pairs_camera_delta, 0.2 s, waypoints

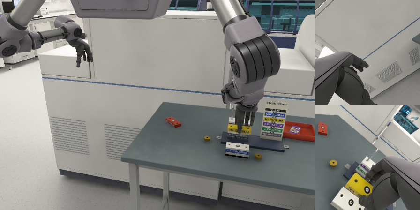R 325 89 1111, 0 92 38, 23 -37 90, 29, tips 15 26 124, 23 70 125, 5 69 126, -13 68 122, -32 64 109. L -370 -216 1415, 1 92 38, -27 37 -89, 96, tips 15 12 123, 26 -105 124, 5 -106 125, -16 -106 122, -40 -102 103. Base. Camera 628, -1 -92 -38

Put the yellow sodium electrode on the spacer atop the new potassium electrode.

R: position x=+8 y=-44 z=+10 grip=-15 thumb thumb_x=+6 thumb_y=+47 thumb_z=-25 index index_x=-2 index_y=-28 index_z=-10 middle middle_x=+0 middle_y=-16 middle_z=-6 ring ring_x=+1 ring_y=-9 ring_z=-3 little little_x=+0 little_y=+0 little_z=+0 | L: position x=+0 y=+0 z=+0 | base forward=+0 left=+0 turn_left=+0.0
